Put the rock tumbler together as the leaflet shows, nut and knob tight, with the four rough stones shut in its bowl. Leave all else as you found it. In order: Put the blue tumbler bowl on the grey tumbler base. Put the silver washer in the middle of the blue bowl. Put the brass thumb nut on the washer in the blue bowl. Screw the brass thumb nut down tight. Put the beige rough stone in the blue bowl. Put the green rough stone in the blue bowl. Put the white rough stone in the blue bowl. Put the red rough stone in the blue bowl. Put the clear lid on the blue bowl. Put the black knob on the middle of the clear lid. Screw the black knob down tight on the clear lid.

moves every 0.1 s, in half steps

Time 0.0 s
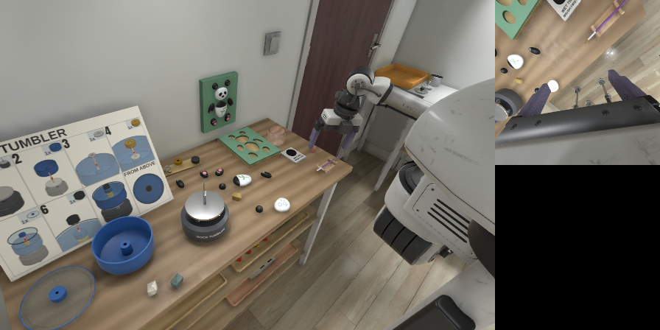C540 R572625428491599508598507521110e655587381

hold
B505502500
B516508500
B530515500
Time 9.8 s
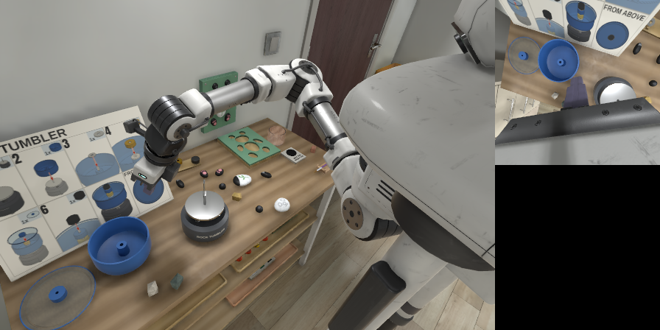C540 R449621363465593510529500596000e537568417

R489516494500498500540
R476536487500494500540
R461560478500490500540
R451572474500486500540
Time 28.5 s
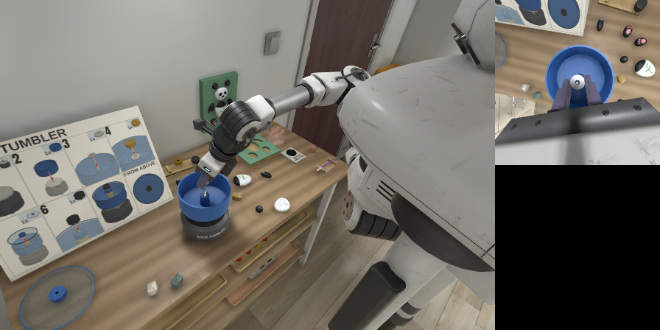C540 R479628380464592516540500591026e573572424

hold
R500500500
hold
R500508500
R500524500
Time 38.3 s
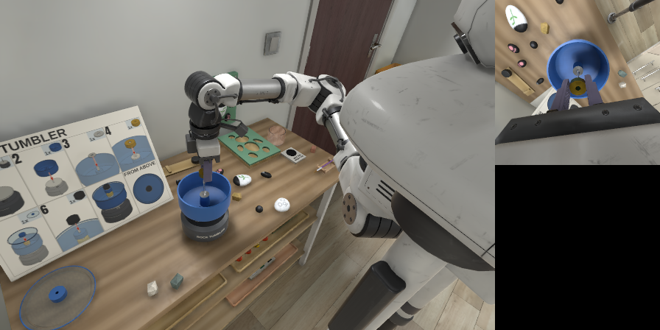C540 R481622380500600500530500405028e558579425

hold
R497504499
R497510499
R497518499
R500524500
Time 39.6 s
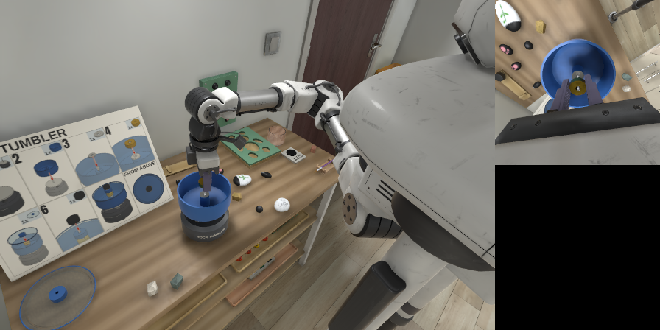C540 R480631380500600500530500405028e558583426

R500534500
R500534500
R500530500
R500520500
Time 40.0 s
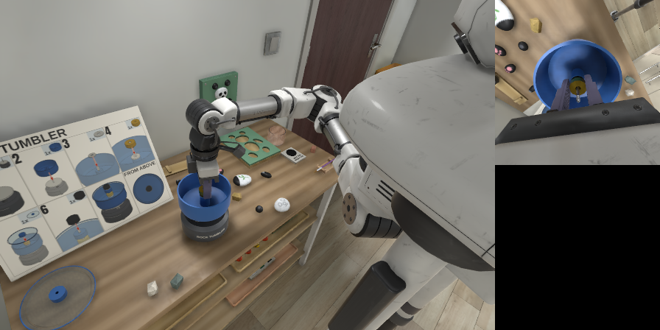C540 R480637380500600500530500405028e558587427

R501508502
hold
hold
R502508499502548499500
R500508496502598499500
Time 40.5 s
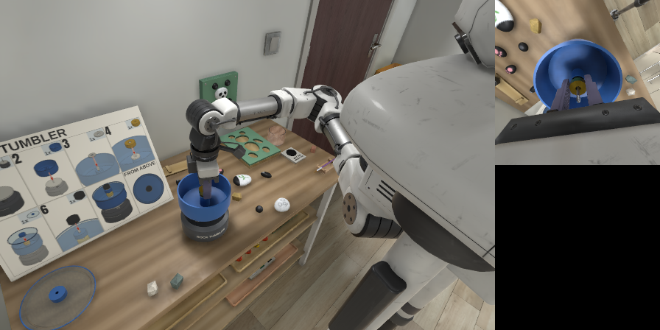C540 R480637380500600500521500402028e558586427

R500508496500626500500
R499508494500628500500
R498508495499628498500
R496508495499628498500
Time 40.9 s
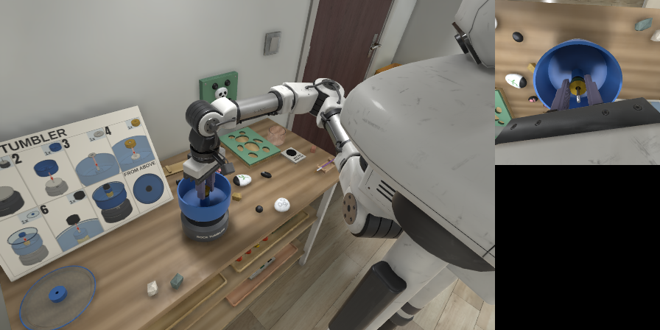C540 R480637379500600500439500421028e558581426

R496508495500628500500
R494508496500628500500
R495508498499628498500
R493508499498628501500
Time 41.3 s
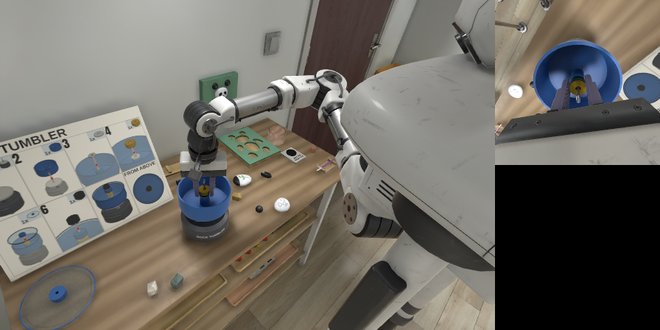C540 R479637379500600500400500496028e558575424

R494508501500628500500
R494508501498628501500
R495508502498628501500e500472491
R495508502500628500500e496502500
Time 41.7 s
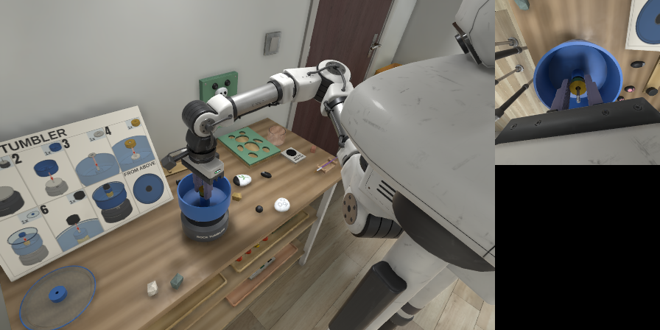C540 R479637379500600500433500574028e557568422

R495508504500628500500e498504501
R495508504498628501500e500500500
R498508505500628500500e501504502
R498508505500628500500e501504502
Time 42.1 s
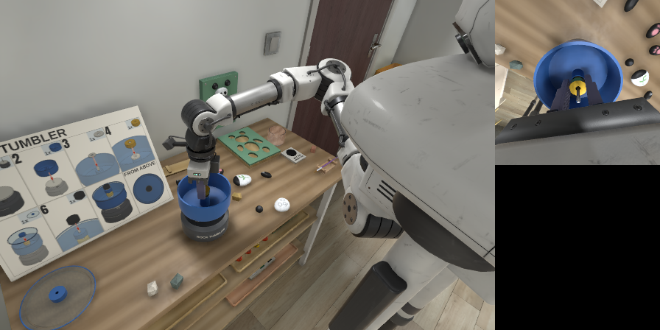C540 R478637380501600500513500599028e557568422

R500508504501628502500e504512505
R500508504501630502500e506506504
R502508504500630500500e506492499
R502508504500628500500e505502502
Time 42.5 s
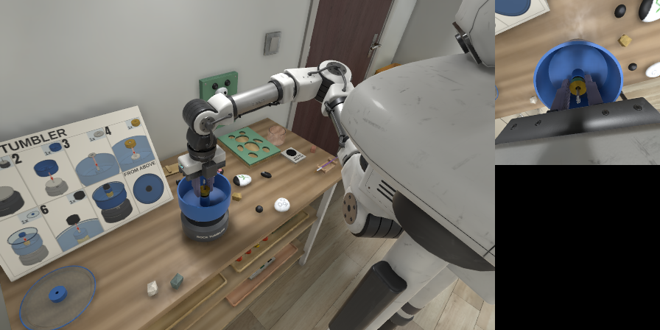C540 R479637381500600500585500553028e558568422

R503508503501628502500e507504501
R503508503501628502500e507490497
R504508500500628500500e505474491
R504508500500620500519e502498499
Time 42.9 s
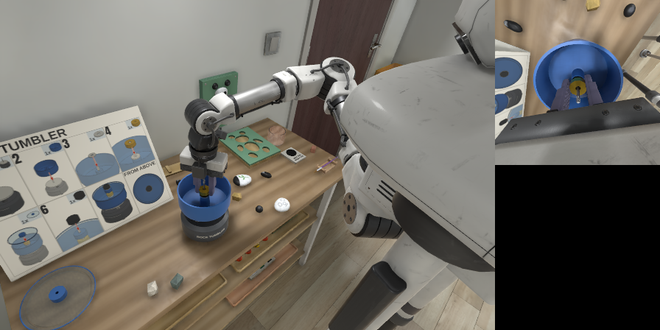C540 R480637381500600500598500480028e560566422

R502508499500580500500e502514505
R500508500500536500500e500514504
hold
hold
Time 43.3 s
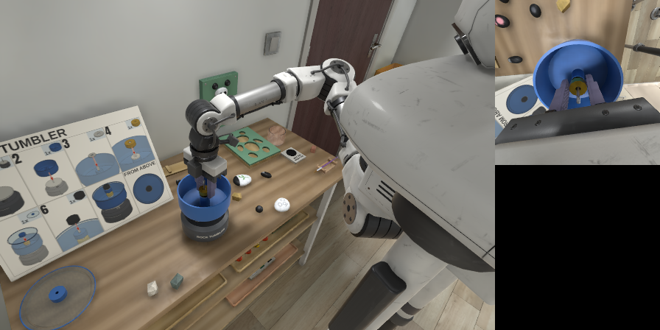C540 R480638381500600500578500438039e560568422

hold
R500498500500492500500
R498498501500454500500
R496498500500412500500
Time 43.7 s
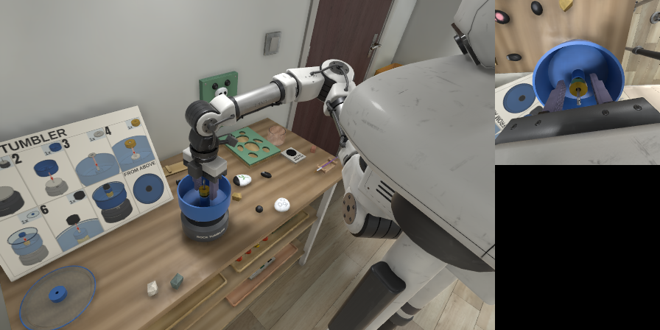C540 R480638381500600500585500447047e560569423

R495498498501386502500
R496498495500380500500
R498498496500378500500
R498498496500380500500e495532509
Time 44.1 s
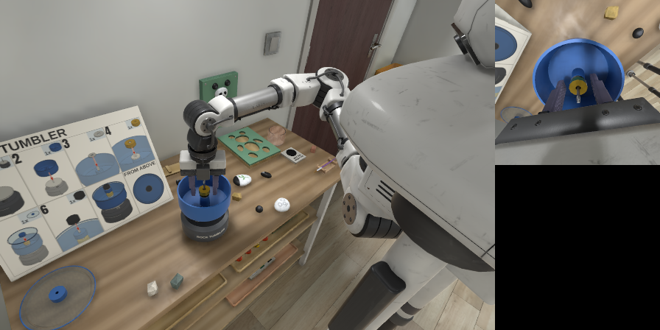C540 R479638380500600500597500524047e558574424

R501498497500380500500
R501498497500380500500
R502500499500380500500
R499500498500380500500e496532506
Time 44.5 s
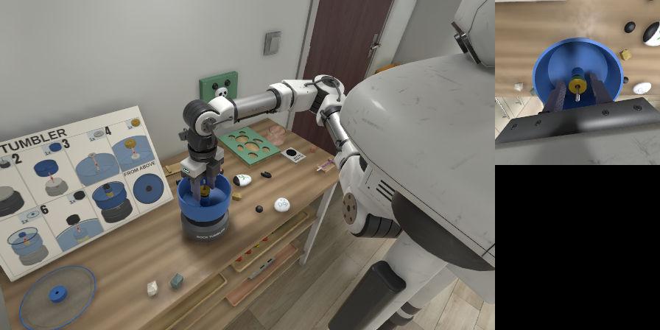C540 R479637380500600500557500582047e558580425

R500500500500380500500
R500500500500380500500
R500500500500380500500
R499500498500378500500
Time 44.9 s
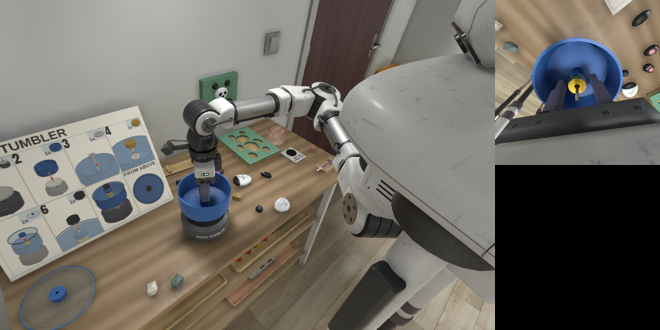C540 R479637380500600500468500595047e557585426

R500500500500378500500
R500500500500380500500
R500500500500380500500e496526502
R500500500500380500500
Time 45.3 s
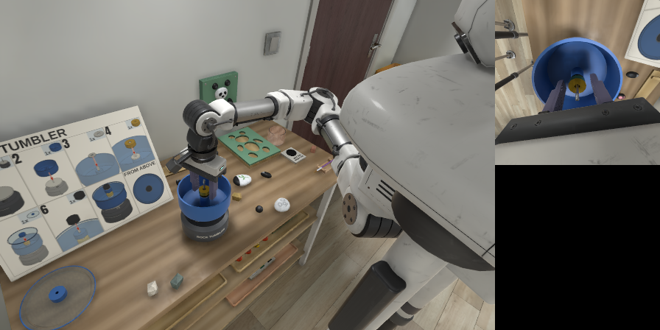C540 R479637380500600500408500540047e556589427

R500500500500380500500
R500500500500380500500e500498500
R500500500500380500500e502486499
R500500500500380500500
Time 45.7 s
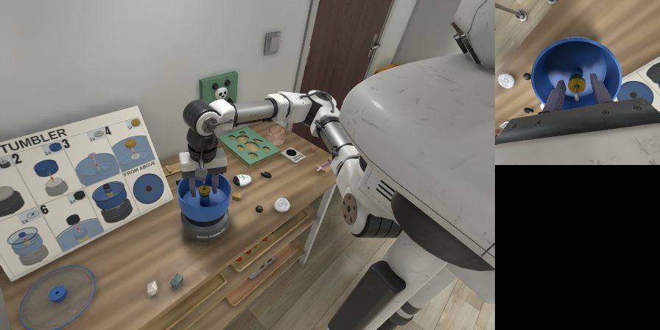C540 R479637380500600500409500459047e556590427

R500502500500380500500
R500500500500380500500
R500500500500380500500e500502500
R500500500500380500500e501478497
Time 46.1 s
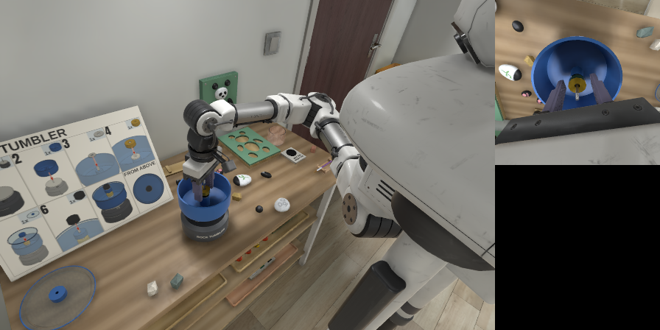C540 R479637380500600500469500405047e556592427

R500500500500380500500
R501500502500386500460
R500500500500424500460
R500500500502468499460
